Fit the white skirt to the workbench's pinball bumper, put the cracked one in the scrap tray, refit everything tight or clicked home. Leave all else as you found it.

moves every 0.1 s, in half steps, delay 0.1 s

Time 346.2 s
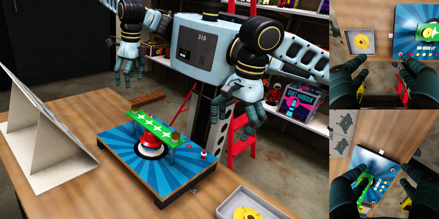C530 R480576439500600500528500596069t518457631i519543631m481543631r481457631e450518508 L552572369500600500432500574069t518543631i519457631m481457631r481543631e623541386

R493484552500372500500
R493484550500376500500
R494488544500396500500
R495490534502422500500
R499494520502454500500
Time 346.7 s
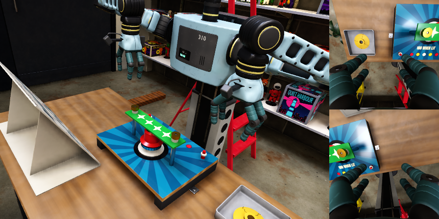C530 R478573448500600499443500582069t518457631i519543631m481543631r481457631e445522517 L552572369500600500432500574069t518543631i519457631m481457631r481543631e623542386

hold
hold
hold
hold
hold
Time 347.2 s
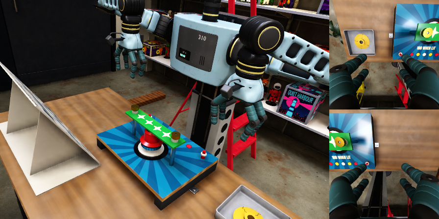C530 R478572450500600500432500574069t518457631i519543631m481543631r481457631e445523518 L552572369500600500432500574069t518543631i519457631m481457631r481543631e623541386

hold
hold
hold
hold
hold
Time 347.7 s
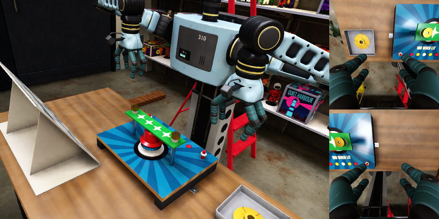C530 R478572450500600500433500574069t518457631i519543631m481543631r481457631e445523518 L552572369500600500432500574069t518543631i519457631m481457631r481543631e623541386

hold
hold
hold
hold
hold
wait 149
done
